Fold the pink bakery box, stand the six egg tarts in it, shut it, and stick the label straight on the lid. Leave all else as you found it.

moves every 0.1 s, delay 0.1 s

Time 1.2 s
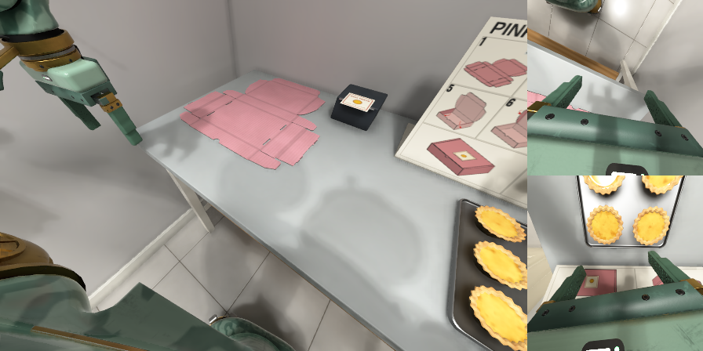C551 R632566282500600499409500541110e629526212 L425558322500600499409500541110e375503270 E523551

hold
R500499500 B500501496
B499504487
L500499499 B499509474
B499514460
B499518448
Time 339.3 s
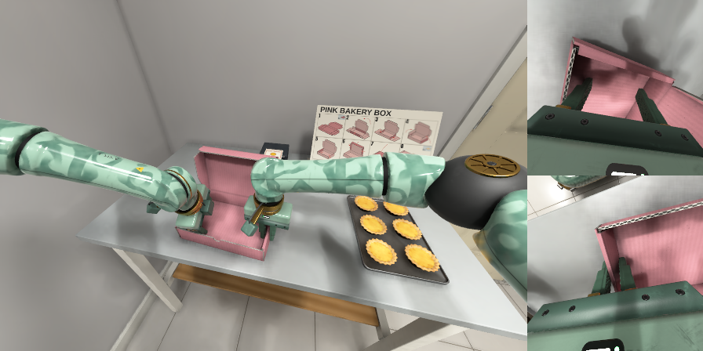C537 R503612322499600501404499528015e566538290 L457611338504591540509459591077e396522298 E512537

R502502500499500499493
R502501500499500499493
hold
hold
hold
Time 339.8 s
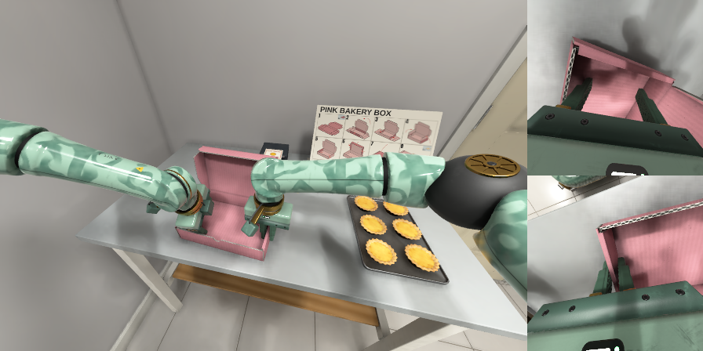C537 R504612322500600501404500528012e566538290 L457611338504591540509460591077e396522298 E512537

hold
hold
hold
hold
hold
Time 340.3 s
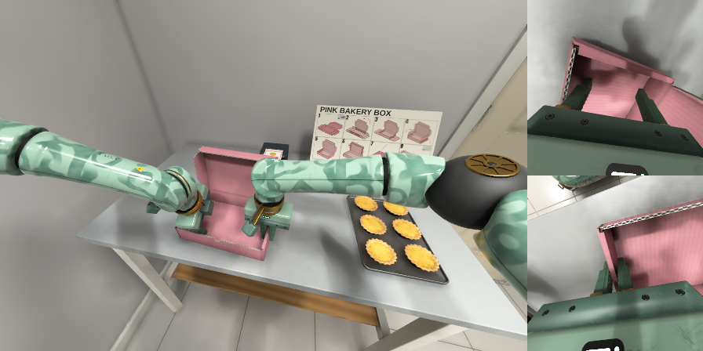C537 R504612322500600501404500527010e566538290 L457611338504591540509460591077e396522298 E512537

hold
hold
R500501501500500500495
hold
R500501501
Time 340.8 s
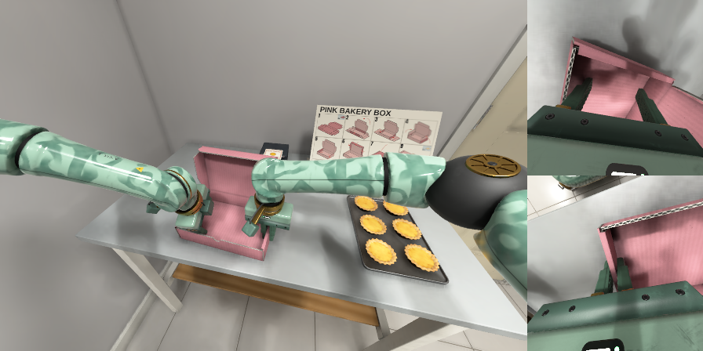C537 R504612322500600501404500528009e566539290 L457611338504591540509459591077e396522298 E512537

hold
hold
hold
hold
hold
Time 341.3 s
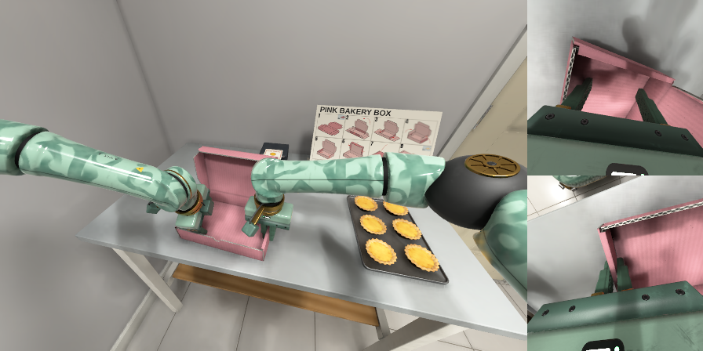C537 R504612322500600501404500528008e566538290 L457611338504591540509459591077e396522298 E512537

hold
R500501501499500497500
R500501501498500494500
R499501501497500492500
R499501501497499491500
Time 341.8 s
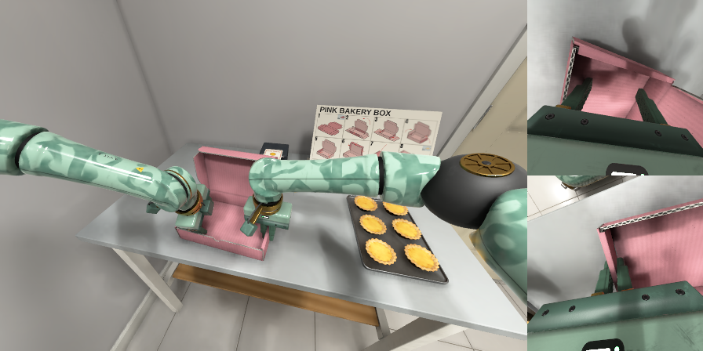C537 R504613322503600500404503528009e565538290 L457611338504591540509459591077e396522298 E512537

R499501501499499497500
R498500500502500505500
R498500500502500507500
R499501500501500504500
R499501500500500502500
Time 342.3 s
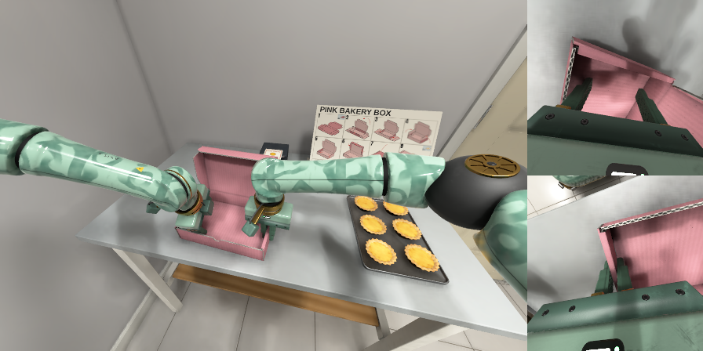C537 R504612322500600501404499527008e566539290 L457611338504591540509460591077e396522298 E512537

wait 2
R499501500500500501506
R499501500500500500500
R499503500
R499504500
R499506500
R499508500
R499509500
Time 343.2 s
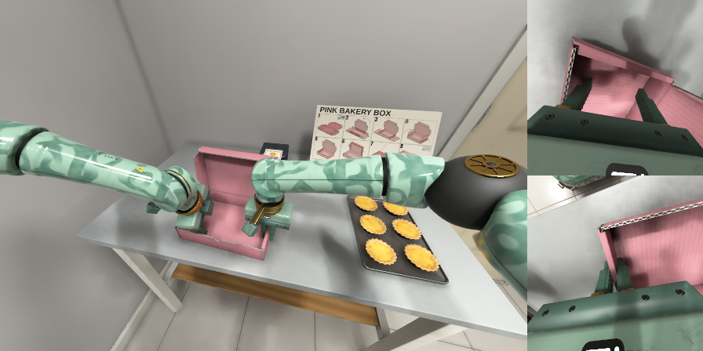C537 R504613322500600501404500527009e566539290 L457611338504591540509459591077e396522298 E512537

R499510500
R499510500
hold
hold
hold
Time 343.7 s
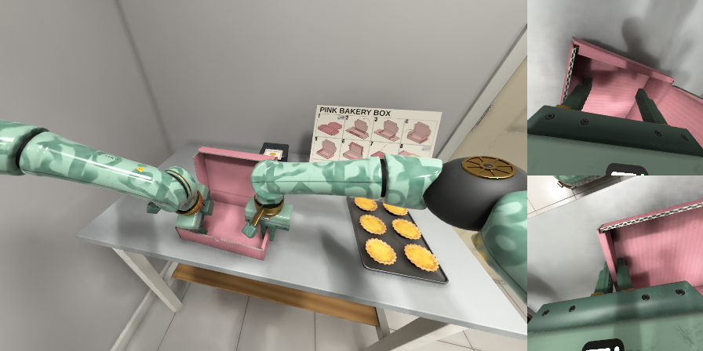C537 R504614322500600501404500527009e566539290 L457611338504591541509459591077e396522299 E512537

R499505500499500501515
R499504500
R500502501
hold
hold
hold
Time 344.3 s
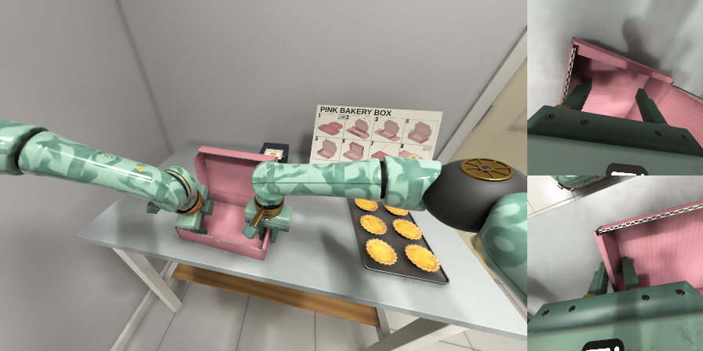C537 R504614322499600501404499527024e566540290 L457611338504591540509459591077e396522298 E512537

R505495500497493486521
R508489500495486473540
R507486502496478469539
R506487504499473473519
R506488507501468479500
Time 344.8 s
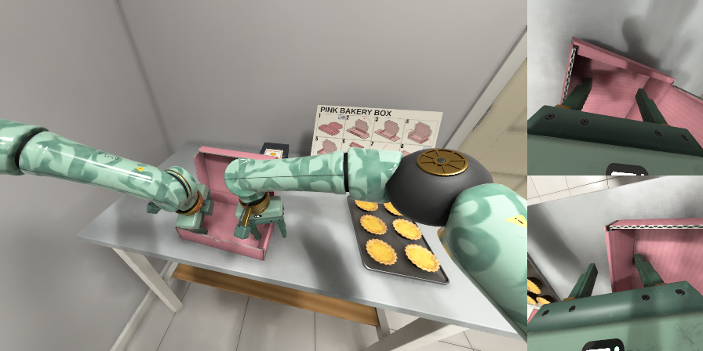C537 R507610322532595500405532504076e552536290 L457611338504591540509459591077e396522298 E512537

R503490509502465485504
R500492509503463489500
R496496508503462493500
R494498507502461496500
R493499506501461498500
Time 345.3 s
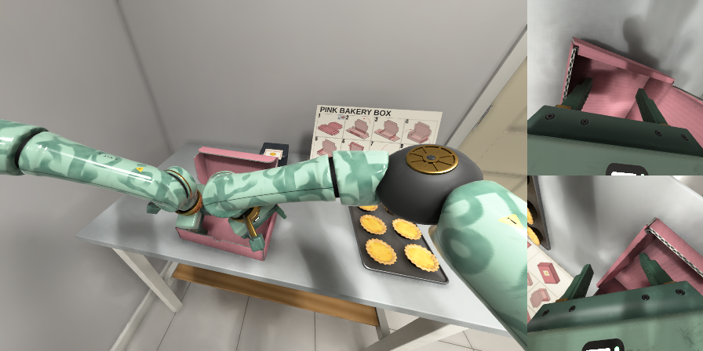C537 R506606326542585530429552452082e547534289 L457611338505591540509460591077e396522298 E512537

R493500505500462499500
R494501503499465500500
R496503501498474500500
R499503500498484500500
R501503500498492500500
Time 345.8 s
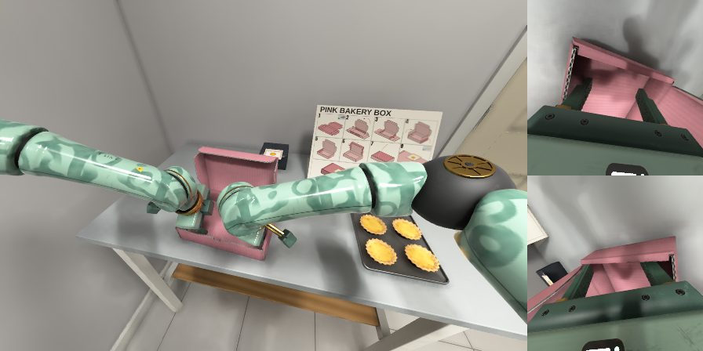C537 R503606328519585548467552421081e560539290 L457611338505591540509460591077e396522298 E512537

R503503500499497500500
R503502500
hold
hold
hold
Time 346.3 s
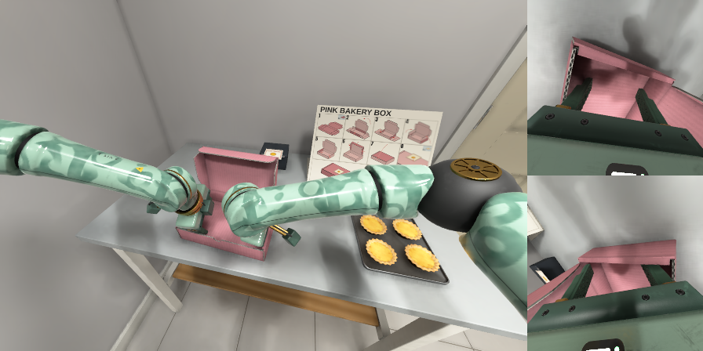C537 R502606328516586549470551420082e563540290 L457611338505591540509460591077e396522298 E512537

hold
hold
hold
hold
hold
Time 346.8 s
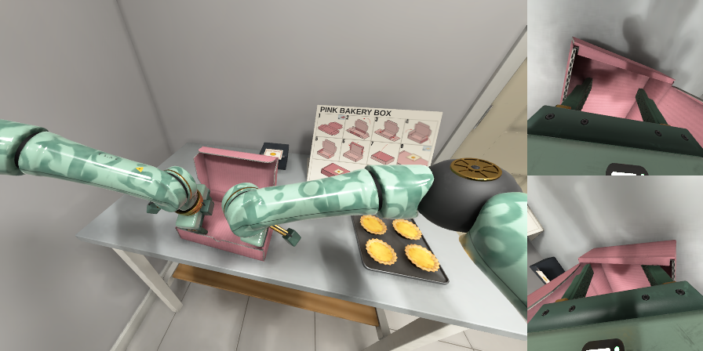C537 R503606328516586549470551419082e563540290 L457611338505591540509460591077e396522298 E512537

hold
R503503500498502500500
R504504500497504500497
R504506500497503500500
R503507500497501500500
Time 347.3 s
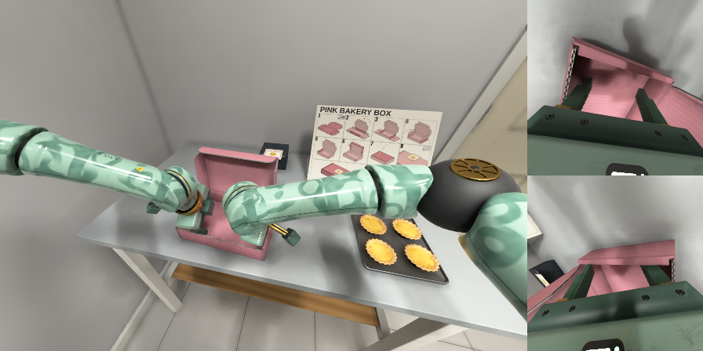C537 R503607327517587546468549419079e563540290 L457611338505591540509460591077e396522298 E512537

R503507500
R503508500497501500500
R503509500
R503510500
R503511501
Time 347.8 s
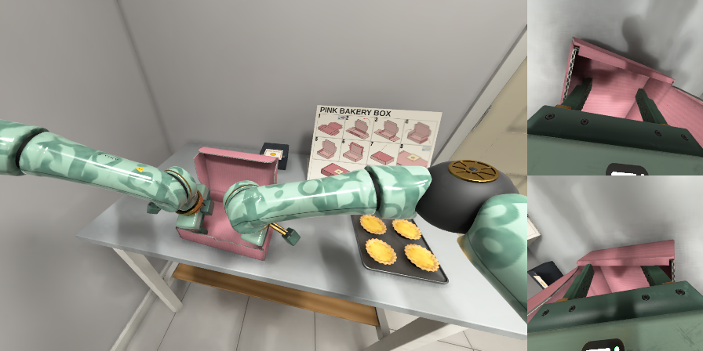C537 R503607328517587546468549419079e563541291 L457611338505591540509459591077e396523299 E512537

R503512501496501501500
hold
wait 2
R503512501495501501500
hold
R503513501494501502500
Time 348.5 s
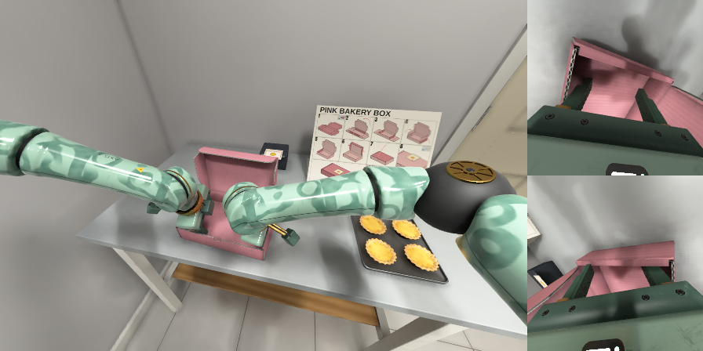C537 R503608328517587546468549419079e562541291 L457611339505591541509459591077e396523299 E512537

hold
hold
R502508501496501501500
R501503501498501500503e500504500
R496498502501502500500
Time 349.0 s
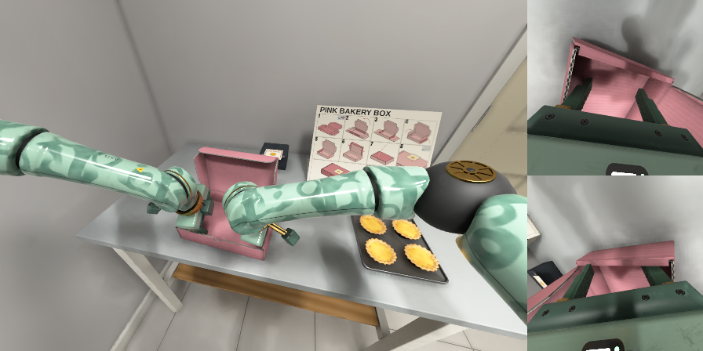C537 R503608328518587546468549419079e562541291 L457611338505591541509459591077e396523299 E512537

R492494503503503500500
R493494502502502499503
hold
hold
hold
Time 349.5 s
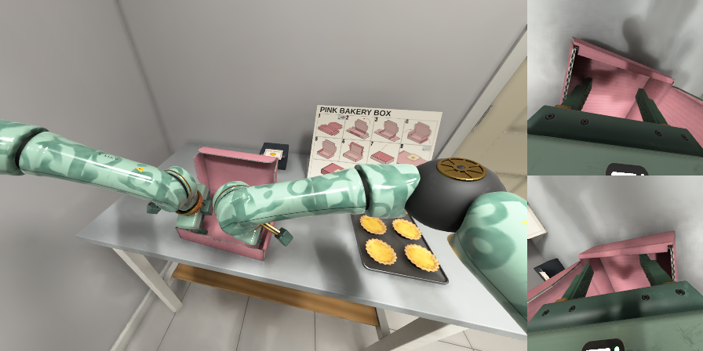C537 R501606328520585548467552421082e559540290 L457611338504591540509460591077e396522298 E512537

hold
hold
R504502500499499498500
R507502499499498496500
R508502499498500496500
R506503499497501496497
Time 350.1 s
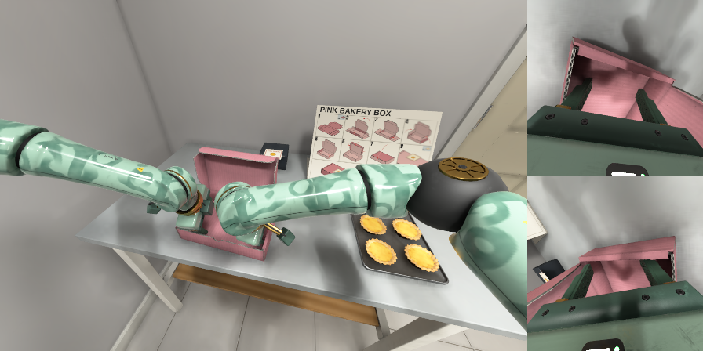C537 R502606328522585548470552420082e559540290 L457611338504591540509460591077e396522298 E512537

R504505500497502498500
R503506501497502499500
R503508501496502500500
R502508501
R501508501497500500500
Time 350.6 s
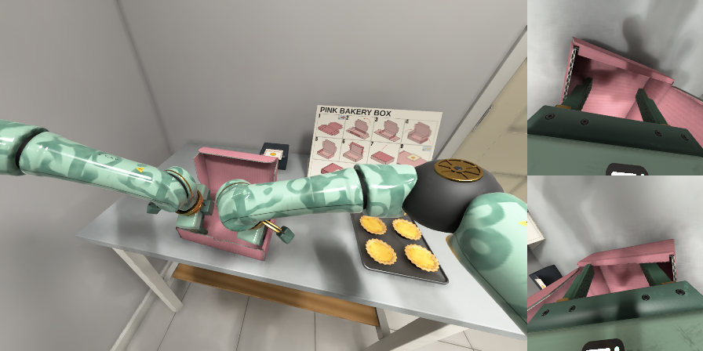C537 R503608328524587543467549419079e558540290 L457611338505591540509459591077e396523299 E512537

R501510501
R501511501497500501500
R501512501496500501500
R502513501495500502500
R502514501
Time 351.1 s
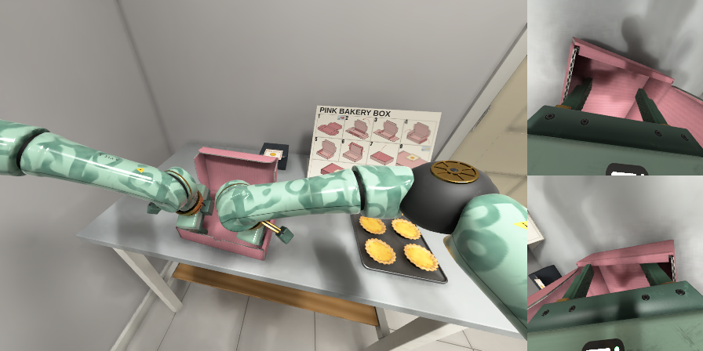C537 R503608328525587543468549419080e558541291 L457611339505591541509459591077e396523299 E512537

R502515501
hold
hold
R501510501496500501500
R500506501498500501500
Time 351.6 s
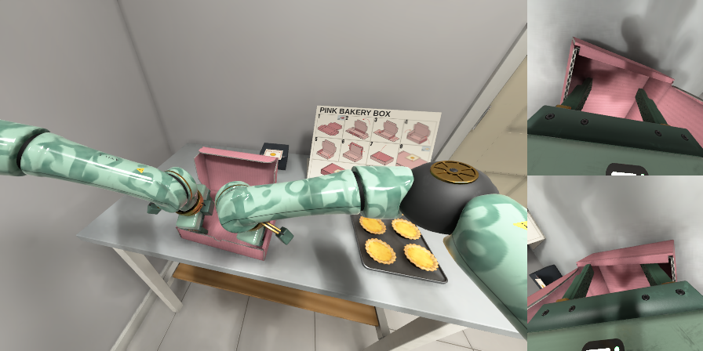C537 R503608328525586544468550420080e558541291 L457611339505591541509459591077e396523299 E512537

R498502502499500500500
R495499502500500500503
R493496502501499501503
R494494502
R497496501501500501500
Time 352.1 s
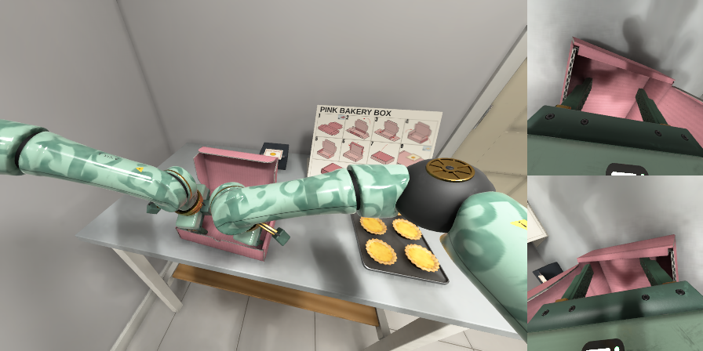C537 R501607328525585546468552421082e556540290 L457611338504591540509460591077e396522298 E512537

hold
hold
hold
hold
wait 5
R503503500500499499500
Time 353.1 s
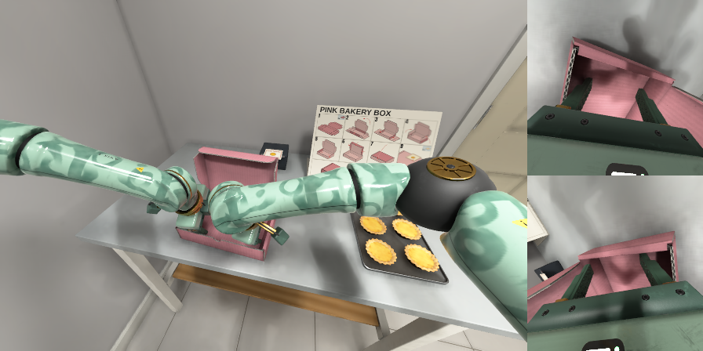C537 R501606328525585547468553421082e555539290 L457611338504591540509460591077e396522298 E512537

R506504499500498498500
R507503499500498498500
R506501499
R506499499
R505499499
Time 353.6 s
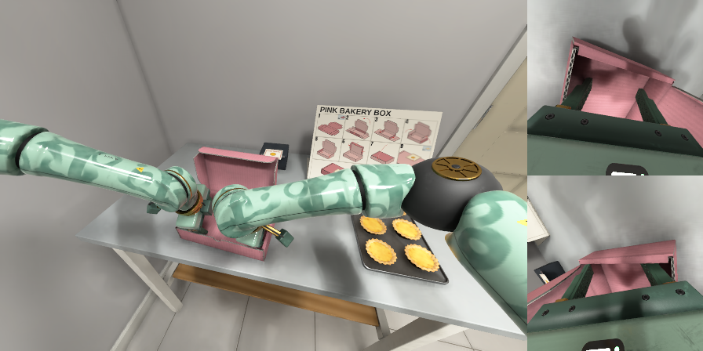C537 R503607328525584547470553421082e557540290 L457611338505591540509460591077e396522298 E512537

hold
R504499500
hold
hold
hold
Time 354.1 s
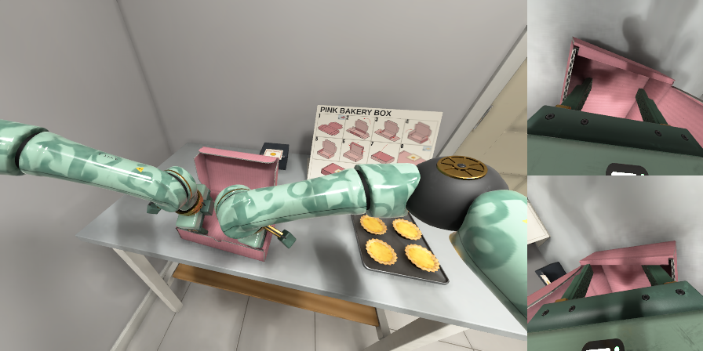C537 R504607327525584548469553421082e559539290 L457611338505592540509460591077e396522298 E512537

R503501501496498499497
R502502501494498500496
R503503501494499501500
R503504501495499500500
R503506500496499499500
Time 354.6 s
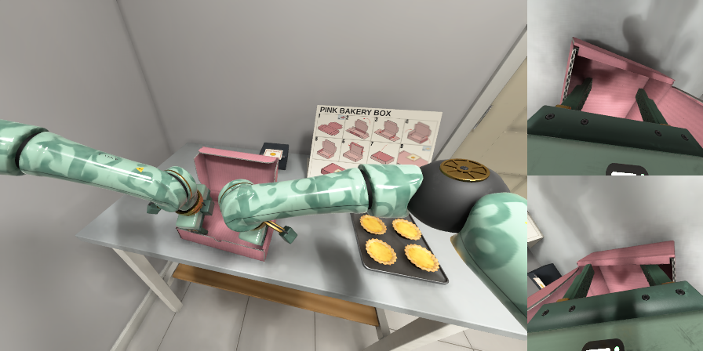C537 R503607327522588543469548418079e560540290 L457611338505592540509460591077e396522298 E512537

R503508500496499499500
R502509501
R502511501496500500500
R502511501
R503511501
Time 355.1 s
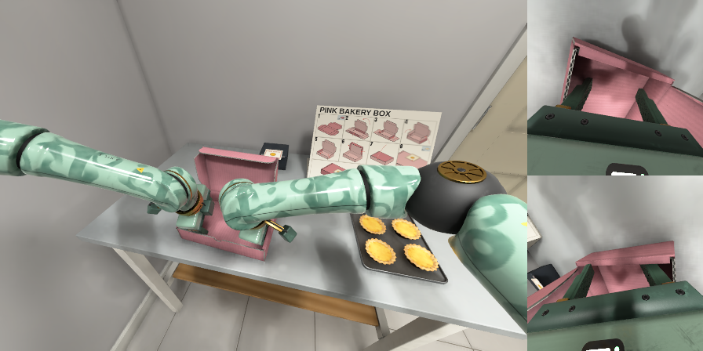C537 R503608328522588542469547417079e560541291 L457611338505591541509459591077e396523299 E512537

R503511501
hold
R503511501495500501500
hold
hold
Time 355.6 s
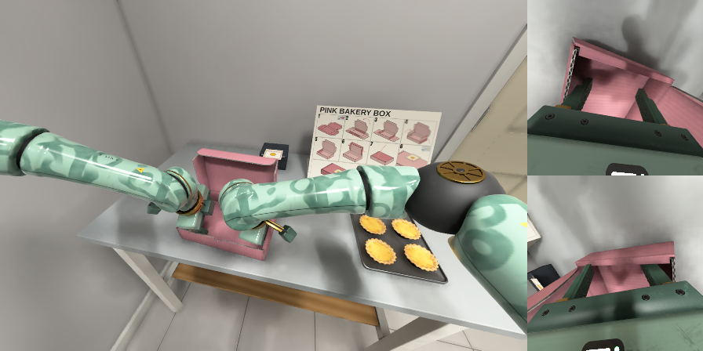C537 R503608328522588542469547417079e560541291 L457611338505591541509459591077e396523299 E512537

R501507501498499500500
R500503502500499499503
R496498503503500500500
R492493503505502501500
R492493501
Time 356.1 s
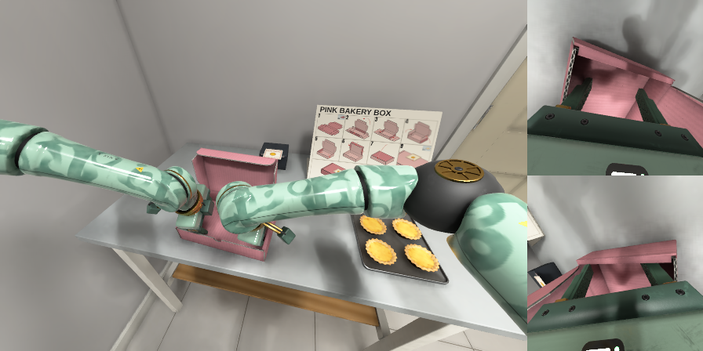C537 R502607328523586546469551419082e559541290 L457611338505592540509460591077e396522298 E512537

R496497501501500501500
hold
hold
R500504501500500502500 L498493501e495498496
R501508502501500503500 L497476501e494491491
